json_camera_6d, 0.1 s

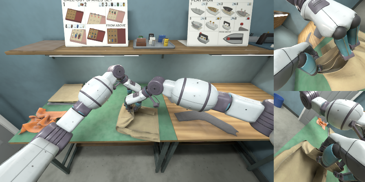R -29 124 680, -7 67 74, -99 -10 -1, 0, tips 21 49 151, 29 69 154, 6 68 153. L -18 52 777, -2 66 75, -100 -6 3, 0, tips 22 -52 151, 30 -70 154, 6 -67 153. Base. Head 0 37. Camera 1402, 0 -80 -60
{"right": {"position": [-0.029, 0.124, 0.680], "rotation": [-0.068, 0.734, -0.676, -0.995, -0.100, -0.008], "gripper": 0.000, "thumb": [0.021, 0.049, 0.151], "index": [0.029, 0.069, 0.154], "middle": [0.006, 0.068, 0.153]}, "left": {"position": [-0.018, 0.052, 0.777], "rotation": [-0.065, 0.747, -0.662, -0.998, -0.061, 0.028], "gripper": 0.000, "thumb": [0.022, -0.052, 0.151], "index": [0.030, -0.070, 0.154], "middle": [0.006, -0.067, 0.153]}, "base": [0.000, 0.000, 0.000], "head": [0.000, 0.648]}

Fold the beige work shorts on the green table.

{"right": {"position": [-0.007, 0.126, 0.679], "rotation": [-0.073, 0.732, -0.677, -0.992, -0.121, -0.024], "gripper": 0.000, "thumb": [0.024, 0.067, 0.144], "index": [0.029, 0.054, 0.148], "middle": [0.006, 0.064, 0.151]}, "left": {"position": [0.004, 0.054, 0.776], "rotation": [-0.068, 0.751, -0.657, -0.997, -0.072, 0.020], "gripper": 0.001, "thumb": [0.024, -0.067, 0.145], "index": [0.029, -0.054, 0.148], "middle": [0.007, -0.064, 0.151]}, "base": [0.000, 0.000, 0.000], "head": [0.000, 0.648]}
